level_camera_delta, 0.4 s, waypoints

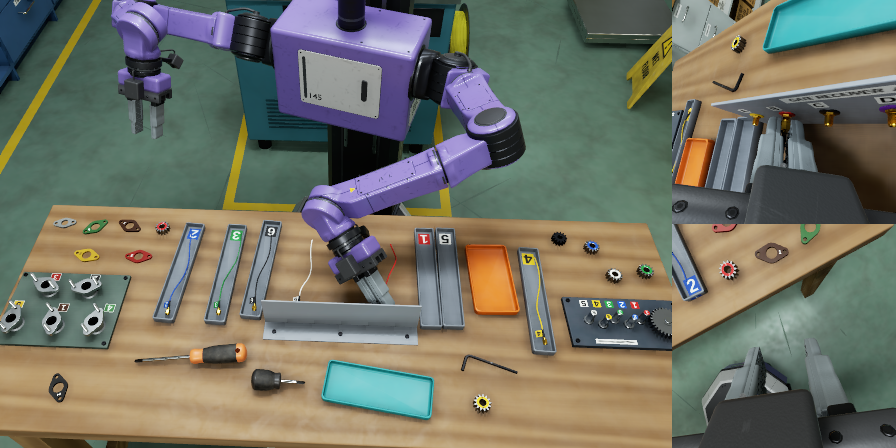R -404 796 901, -13 93 -35, -94 0 34, 38. L 88 909 539, 52 53 -67, -69 72 3, 8. Base. Camera 950, 0 78 63, 100 0 0

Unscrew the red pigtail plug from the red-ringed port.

R500500499500500500500 L501498500505499623492 B500500500
